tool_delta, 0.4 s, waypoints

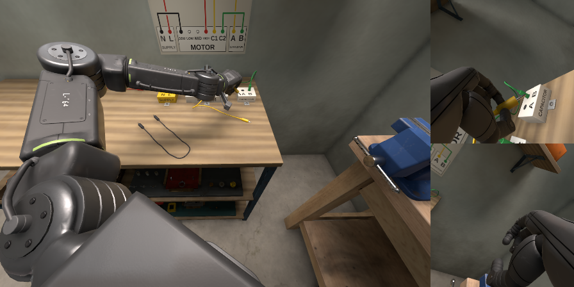R 348 107 212, 11 92 37, 27 -39 88, 13, tips 14 21 90, 14 58 91, 5 37 62, -8 34 55, -18 33 50. L 75 335 559, 16 81 57, -68 51 -53, 0, tips 16 -30 90, 15 -47 91, 5 -38 53, -9 -36 47, -18 -35 43. Base. Head 32 50. Camera 451, 0 77 64, 100 0 0

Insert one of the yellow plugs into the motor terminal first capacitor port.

R500500500t499500500i500501500m500500499r500500500l500500499 L441485526523481553501t504476483i506523482m500501501r500500501l501501501 B500500500
